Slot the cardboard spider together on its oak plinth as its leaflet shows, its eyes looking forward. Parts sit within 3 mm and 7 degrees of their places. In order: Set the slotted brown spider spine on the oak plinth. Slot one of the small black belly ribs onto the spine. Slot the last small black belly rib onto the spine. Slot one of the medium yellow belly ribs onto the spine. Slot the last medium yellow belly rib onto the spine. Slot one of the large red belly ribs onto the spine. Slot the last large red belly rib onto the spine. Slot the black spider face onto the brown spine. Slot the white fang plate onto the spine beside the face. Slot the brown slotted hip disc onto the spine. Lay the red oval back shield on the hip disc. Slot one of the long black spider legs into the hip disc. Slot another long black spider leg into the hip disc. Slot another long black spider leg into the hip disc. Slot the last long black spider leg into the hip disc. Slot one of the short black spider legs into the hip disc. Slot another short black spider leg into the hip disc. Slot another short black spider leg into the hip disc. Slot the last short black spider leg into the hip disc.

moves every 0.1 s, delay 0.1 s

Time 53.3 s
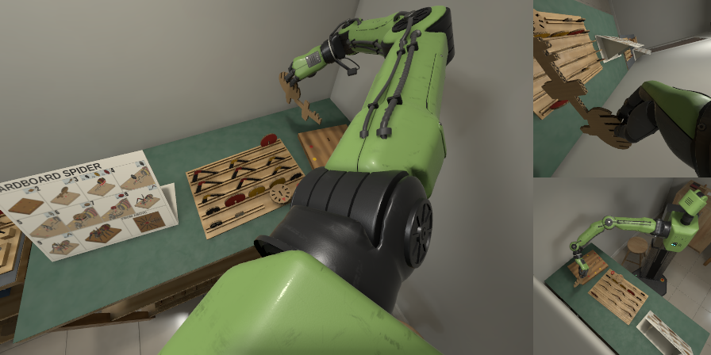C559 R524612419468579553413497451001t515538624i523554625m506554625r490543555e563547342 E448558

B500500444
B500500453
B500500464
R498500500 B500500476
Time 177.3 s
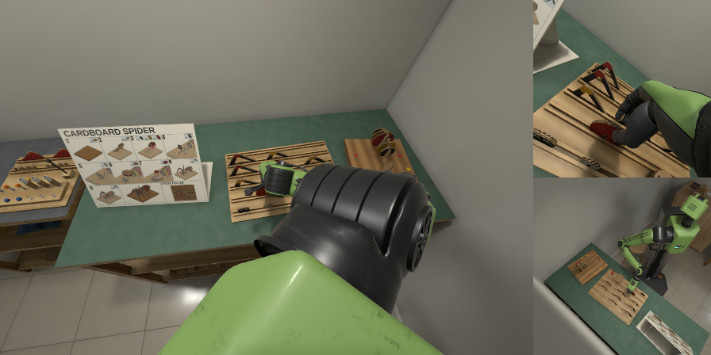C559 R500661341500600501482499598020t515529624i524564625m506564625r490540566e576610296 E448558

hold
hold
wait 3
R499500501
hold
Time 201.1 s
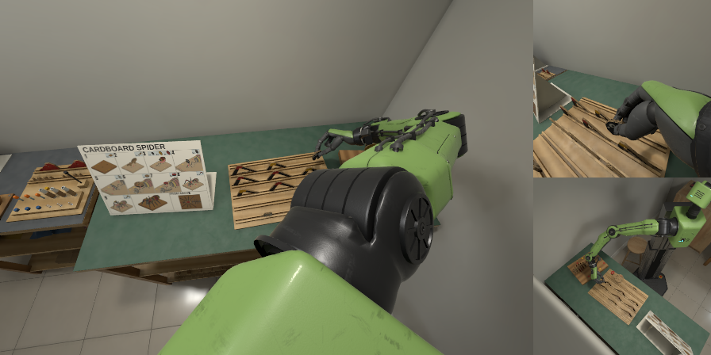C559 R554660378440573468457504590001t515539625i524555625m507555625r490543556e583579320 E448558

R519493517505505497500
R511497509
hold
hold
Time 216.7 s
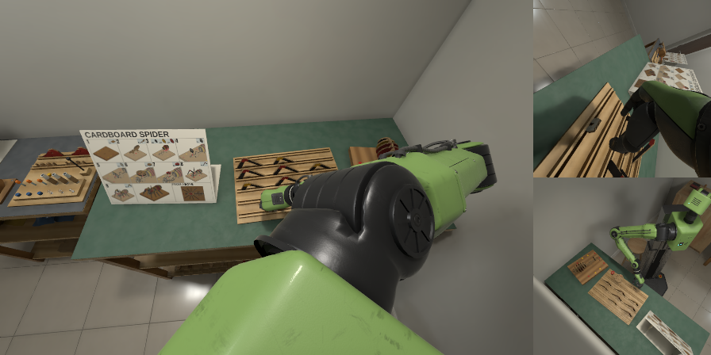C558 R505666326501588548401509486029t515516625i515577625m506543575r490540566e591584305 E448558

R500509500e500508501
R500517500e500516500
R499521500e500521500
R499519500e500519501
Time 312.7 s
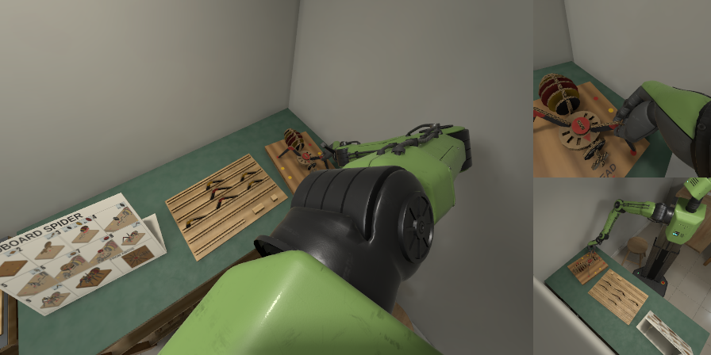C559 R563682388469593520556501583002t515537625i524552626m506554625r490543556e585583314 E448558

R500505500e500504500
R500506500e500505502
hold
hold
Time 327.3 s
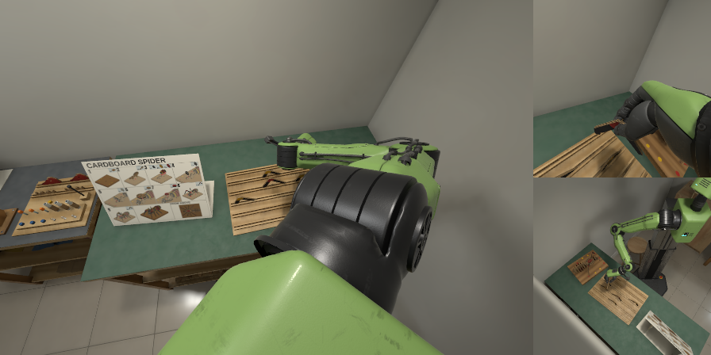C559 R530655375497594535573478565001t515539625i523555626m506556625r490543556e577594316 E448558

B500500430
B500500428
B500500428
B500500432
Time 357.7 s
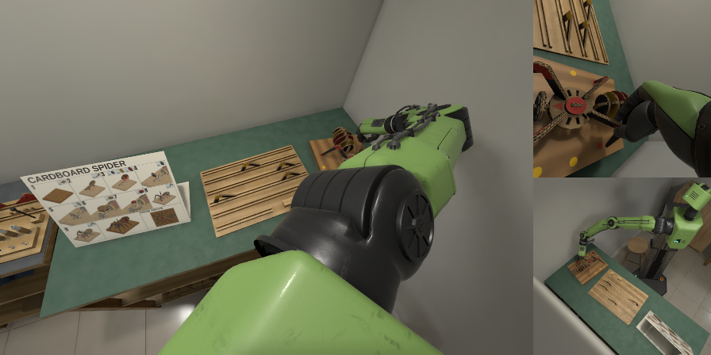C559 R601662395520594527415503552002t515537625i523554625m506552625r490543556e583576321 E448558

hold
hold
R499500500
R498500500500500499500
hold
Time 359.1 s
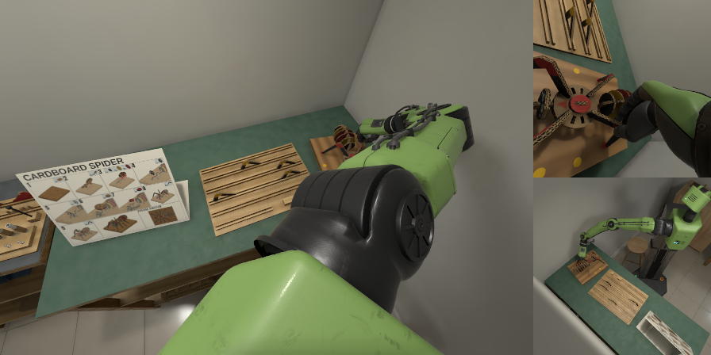C559 R601662395521594527415504552002t515537625i523554625m506552625r490543556e583575321 E448558

Rt499511496i500497499
hold
hold
hold
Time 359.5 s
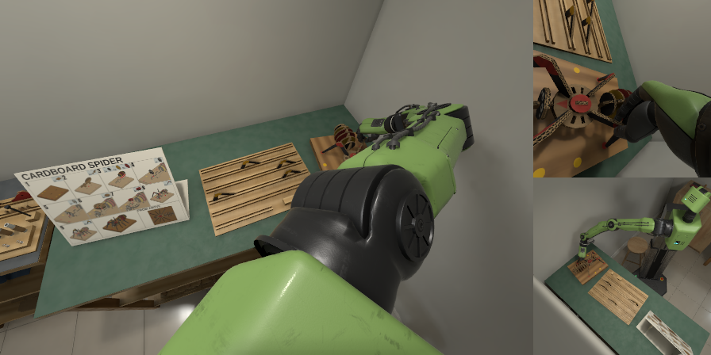C558 R601662395521594527415504552002t515536625i524554625m506552625r490543556e583576321 E448558

R500501500
R500503500e500503500
R500506499e500506500
R500505500e500506500
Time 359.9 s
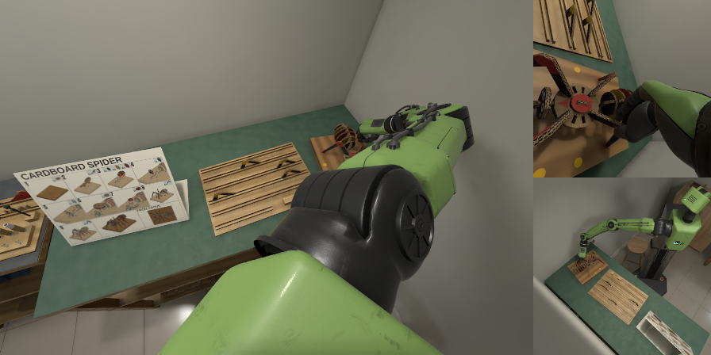C558 R601662395521594527415504552002t515536625i524554625m506552625r490543556e583575321 E448558

R500502500
hold
hold
Rt499508498i499498499m499494497
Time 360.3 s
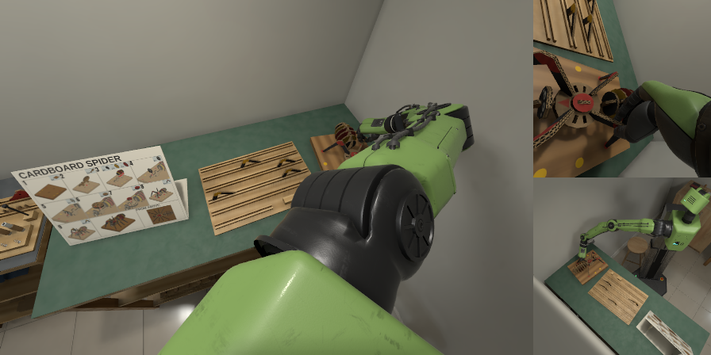C559 R601662395521594527415504552002t515536625i524554625m506552625r490543556e583576321 E448558

Rt500503499i500499500m500498499
Rt500499500i500501500m500501500
Rt500498500i500502500m500502500
Rt500497500i500504500m500503500
Rt500496500i500505500m500504500
Rt500494500i500508500m500510500r500498504
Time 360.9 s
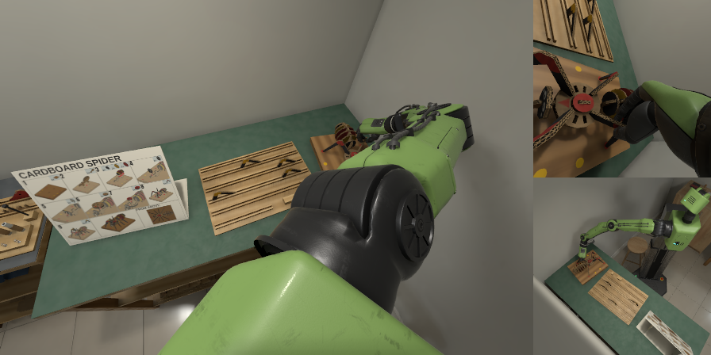C559 R601662395521594527415504552006t515534625i524556625m506554625r490543556e583576321 E448558

Rt500496500r500497506
Rt500498500r500497507
Rr500499506
hold
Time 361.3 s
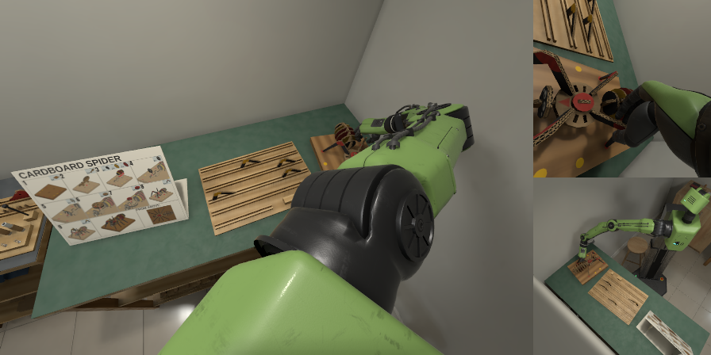C559 R601662395521594527415504552020t515529625i524564625m506564625r490540562e583576321 E448558

hold
R500499500t500501500
R500494500r500500501e500494500
R499486500e500486500
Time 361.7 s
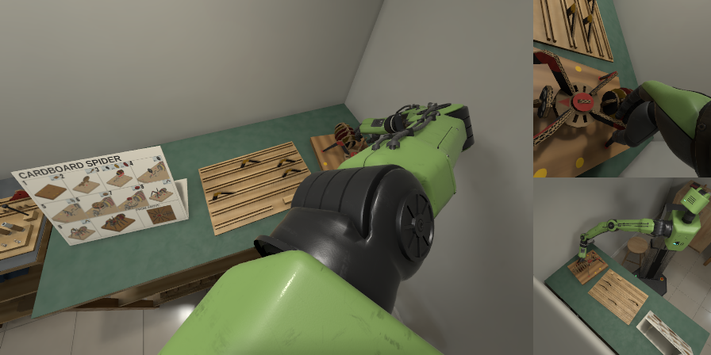C559 R601662395521594527415504552020t515529625i524564625m506564625r490540565e583576321 E448558

R499479499e500479500
R499477499e500477500
R500480499e500480500
R500487499e500486500
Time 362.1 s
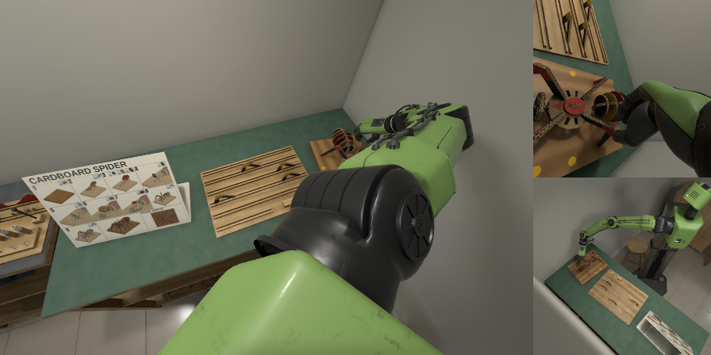C558 R601662395521594527415504552020t515529625i524564625m506564625r490540566e583577321 E448558

hold
hold
hold
hold
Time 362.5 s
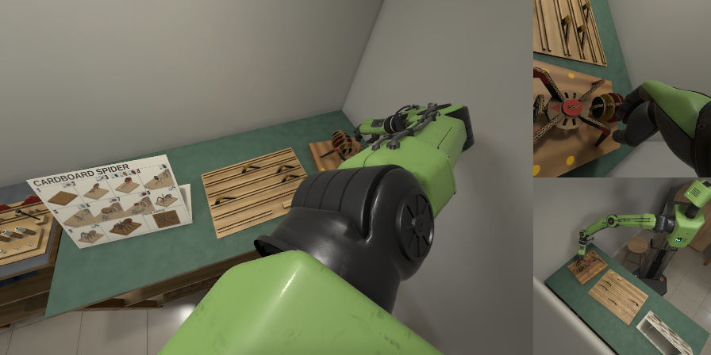C559 R601663395521594527415504552020t515530625i524564625m506564625r490540566e583576321 E448558

hold
R484502505499501502500
R467504510498502504500
R455506512498503504500
R449507511498504504500
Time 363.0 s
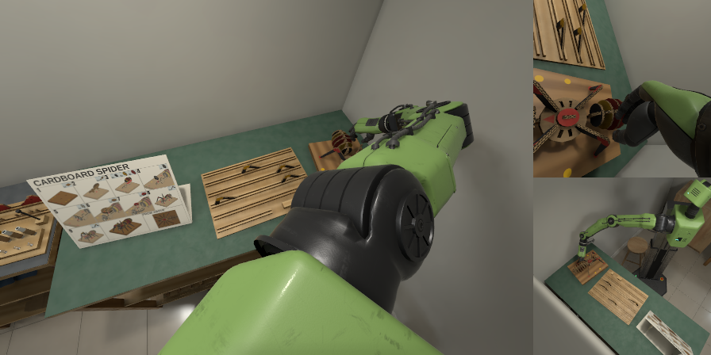C558 R594663397518595525415502553020t515529625i524564625m506564625r490540566e583575322 E448558

R447508508498505503500
R447509504499506503500
R446510499501507502500
R446510494502507502500
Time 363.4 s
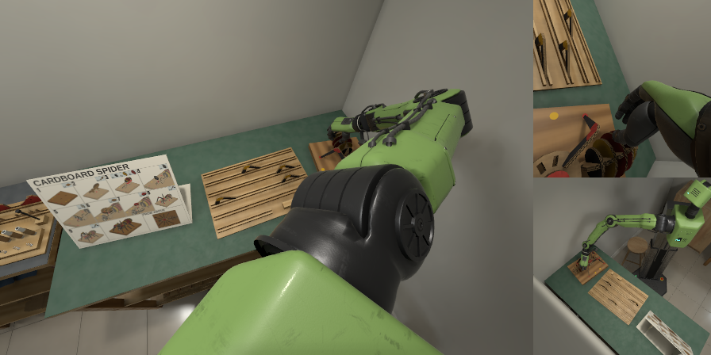C559 R572667401516596522420500559020t515530625i524564625m506564625r490540566e581571325 E448558

R448509490502507501500
R451508486503508501500
R453506483504508502500
R454503481505509502500
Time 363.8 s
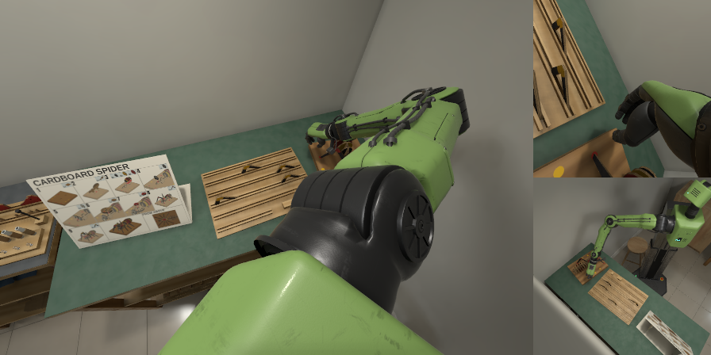C559 R550671397517596523427497568020t515530625i524564625m506564625r490540566e580571326 E448558

R454501479506510502500
R453501478505510503500
R451502479504510504500
R449503482503511504500
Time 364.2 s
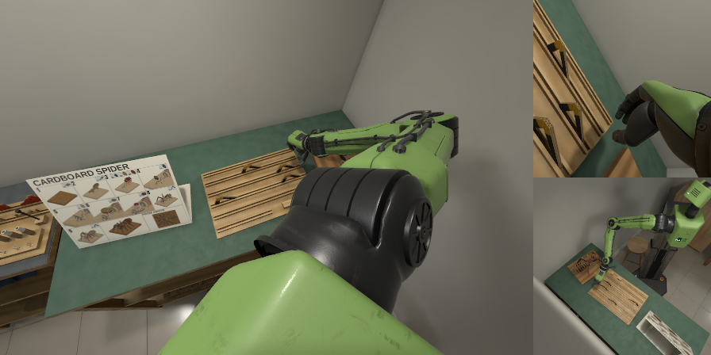C559 R529672388517595527438489577020t515530625i524564625m506564625r490540566e581583320 E448558

R447504486500511503500
R446506490498511503500
R445508494495510503500
R446509498493508503500
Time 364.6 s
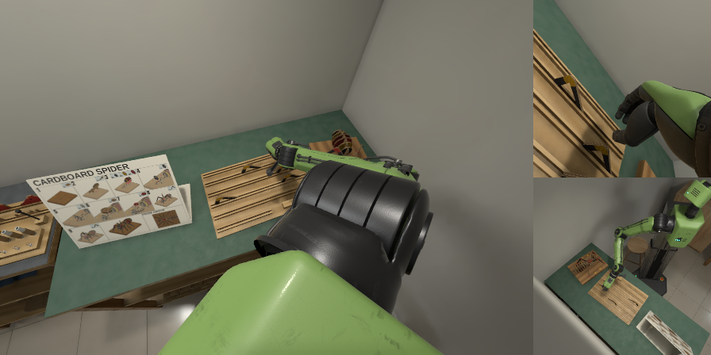C558 R507674382517595525452486587020t515530625i524564625m506564625r490540566e569609309 E448558

R451509500492506503500
R456509500492505503500
R464507500493504502500
R472505500494503502500
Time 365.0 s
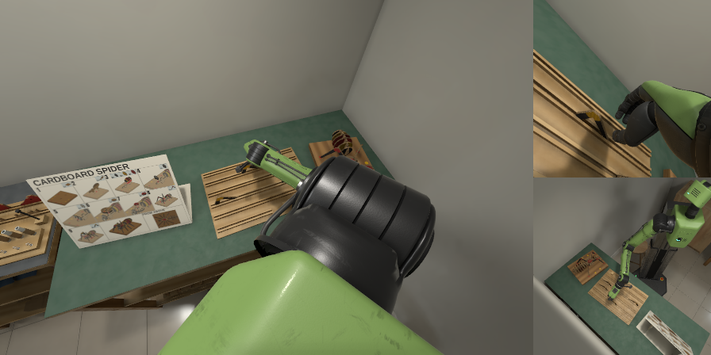C559 R485678381515598513462494592020t515530625i524564625m506564625r490540566e545624306 E448558

R485503500
R495501500
R501500500500500500500
hold
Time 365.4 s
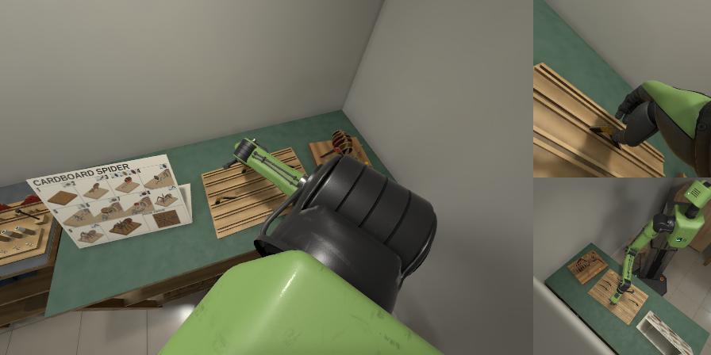C559 R477680381514599507465498594020t515530625i524564625m506564625r490540566e536626306 E448558

R500501500
R500510500499500501500
R501520500
R501521500498500501500
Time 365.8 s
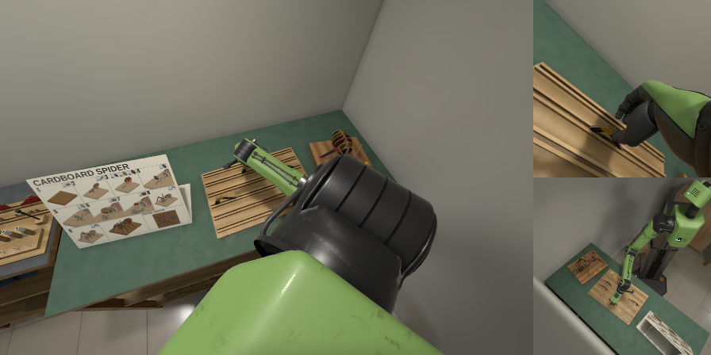C559 R477681381513599506465499594020t515530625i524564625m506564625r490540566e536626306 E448558

R500515500
R500508500
hold
hold
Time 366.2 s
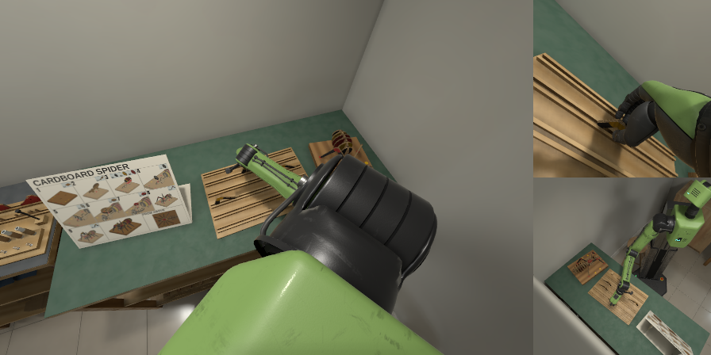C559 R478688381512599504465500594020t515530625i524564625m506564625r490540566e534627305 E448558

hold
Rt500506500i500495500m500495500
hold
Rt500506500i500495500m500495500
Rt500506500i500495500m500495500
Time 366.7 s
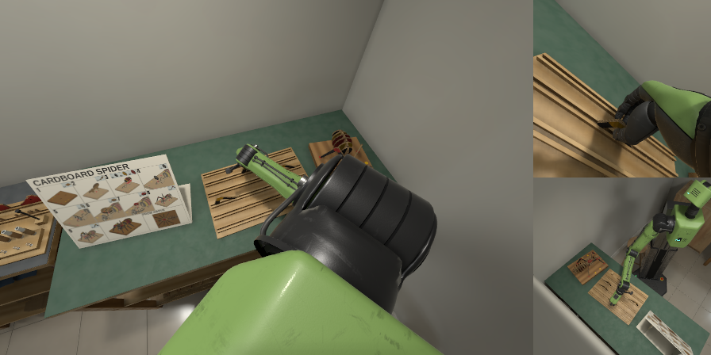C559 R478688381512599504465500594012t515534625i524561625m506561625r490540566e534627305 E448558

Rt500506500i500495500m500495500
Rt500506500i500495500m500495500
Rt500504499i500499500m500499500
Rt501508497i499498499m500498498r500500499
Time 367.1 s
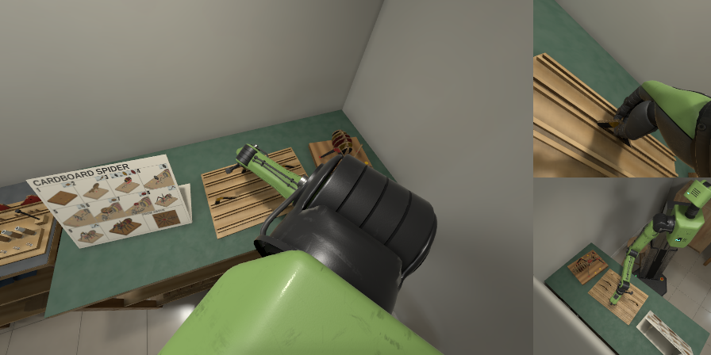C559 R478688381512599505465500594003t515538626i524556626m506556626r490540566e534627305 E448558

Rt501512495i498496498m500496497r500500497
Rt501514495i498494498m499494497
Rr500500497
Rt501512496i499494498r500500497
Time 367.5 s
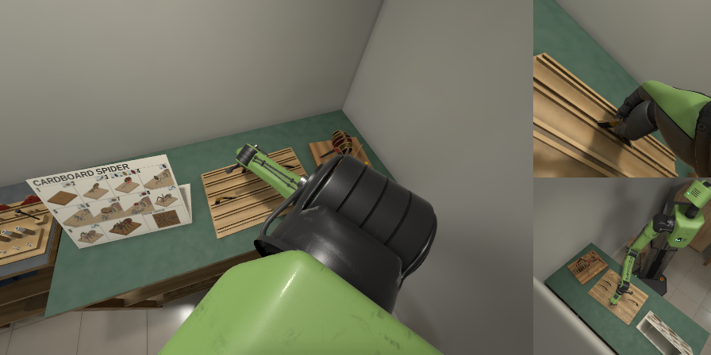C559 R478688381512599505465500594002t515540624i523556626m506557625r490540563e534627305 E448558

hold
Rt502512496r500500497
hold
Rr500501497
hold
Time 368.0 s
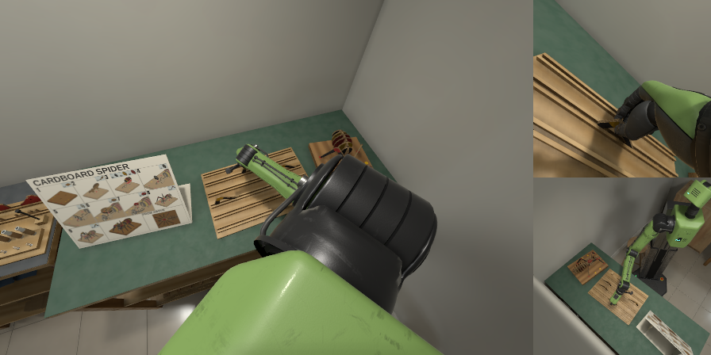C559 R478688381512599505465500594001t515540625i523556626m506556625r490540559e534627305 E448558

R500498500e500497500
R500491500r500501498e500490500
R500483500e500483500
R500477499e501479500
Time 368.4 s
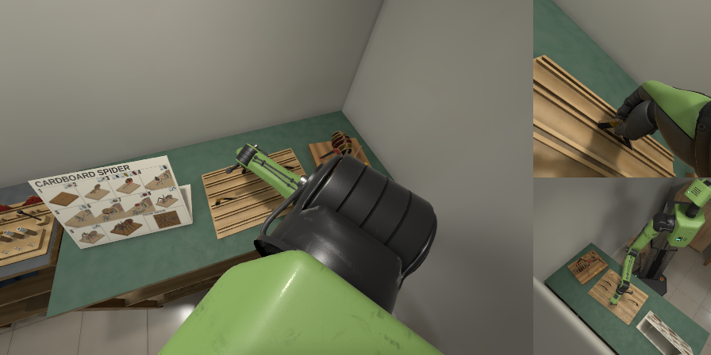C559 R478688381512599505465500594001t515540625i523556626m506556625r490541557e534628305 E448558

R500476499t501512496m500494497r500502499e501478500
R500480500e500479500
R500487500e499483500
R500494500e499491500
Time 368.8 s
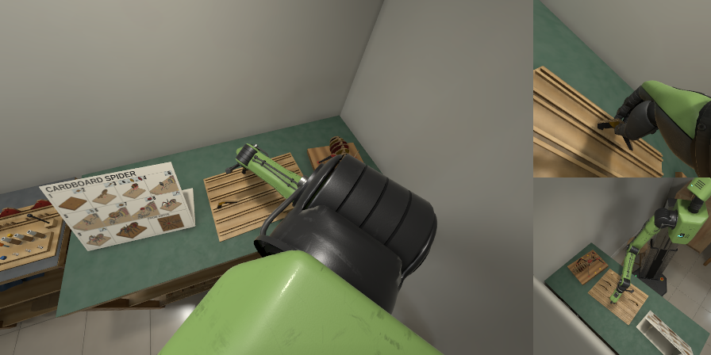C558 R478688381512599505465500594001t515540625i523556626m506556625r490543555e534628305 E448558

hold
hold
B500500497
B500500487
B500500475
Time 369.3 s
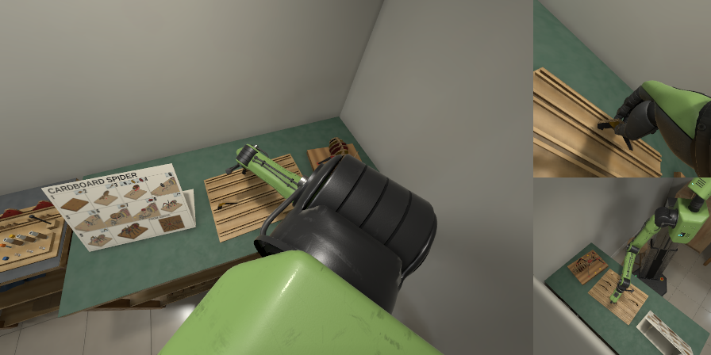C559 R478689380512599504465500594001t515540625i523556626m506556625r490544555e534627305 E448558

R501500500 B500500470
B500500478
hold
hold
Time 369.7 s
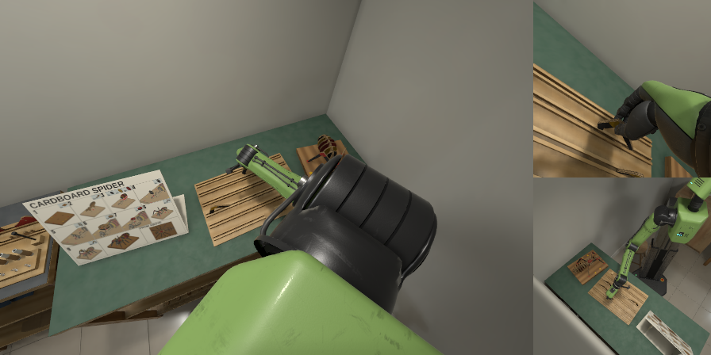C559 R478689381512599504465500594001t515540625i523556626m506556625r490544555e533627305 E448558

hold
R516495500504501502500 B500500500
R534489500507503505500
R547486498508504507500
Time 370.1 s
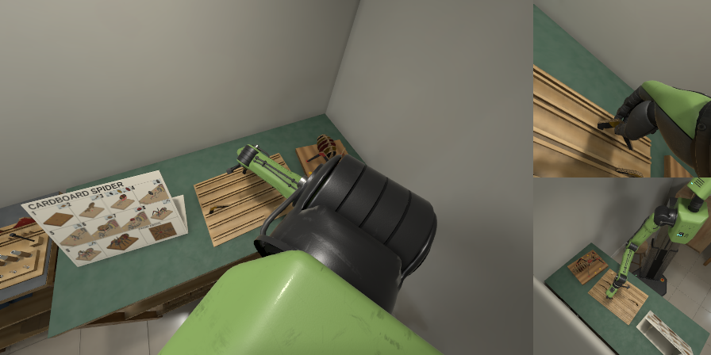C559 R481688381511599507465498594001t515540625i523556626m506556625r490544555e538626305 E448558

R550485497507503509500
R549488495505502509500
R546491495502501509500
R544493497499501509500
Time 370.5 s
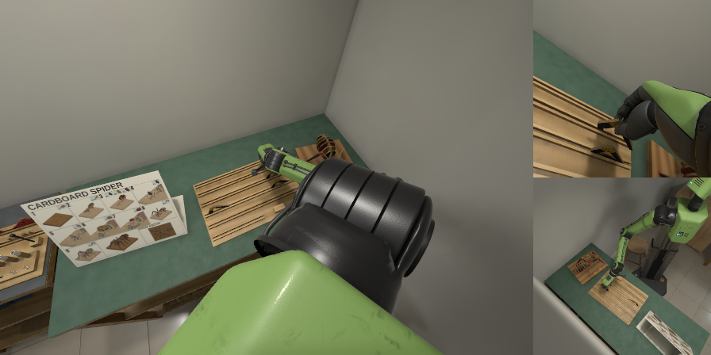C558 R500682380500599516471484594001t515540625i523556626m506556625r490544555e563616305 E448558

R543495499497501508500
R543496501494500508500
R543497504492499508500
R543497506490499508500
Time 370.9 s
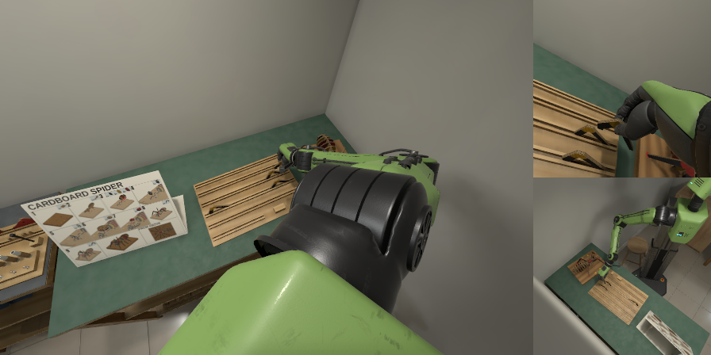C559 R519679379487598512473485595001t515540625i523556626m506556625r490544555e580596311 E448558

R542496508489500507500
R542494509488500507500
R541493509488500507500
R542491509489501506500
